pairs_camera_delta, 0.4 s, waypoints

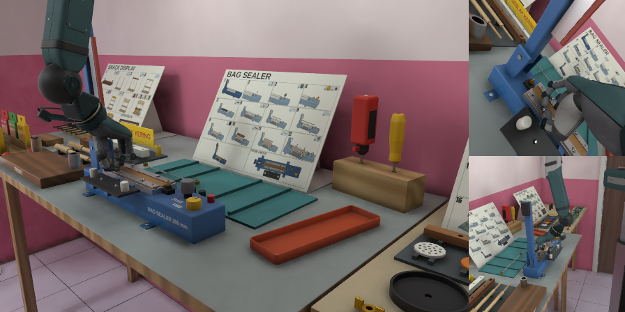R -255 35 902, 8 96 26, 53 -26 80, 0, tips 12 37 106, 25 53 107, 6 45 70. Base. Camera 1138, -1 -96 -26

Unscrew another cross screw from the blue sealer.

position x=+0 y=+1 z=+0 grip=+3 thumb thumb_x=+4 thumb_y=-4 thumb_z=+0 index index_x=-5 index_y=+7 index_z=+1 middle middle_x=+0 middle_y=+0 middle_z=+0 | base forward=+0 left=+0 turn_left=+0.0
